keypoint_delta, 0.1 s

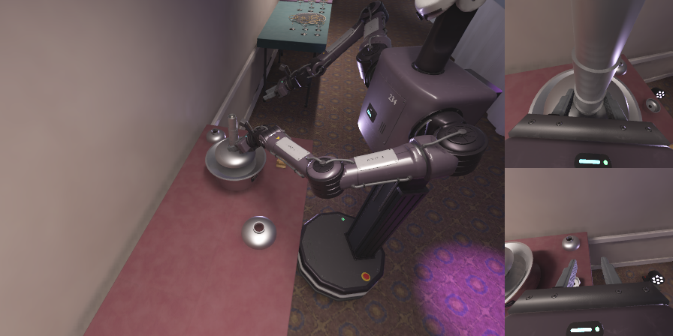R 66 724 1148, -79 58 23, 28 0 96, 46. L -91 771 822, -64 62 45, 57 0 82, 55. Base. Camera 984, -1 75 66, 100 2 0

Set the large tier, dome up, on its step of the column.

R500500500 L501504499493499493505499509 B500500500
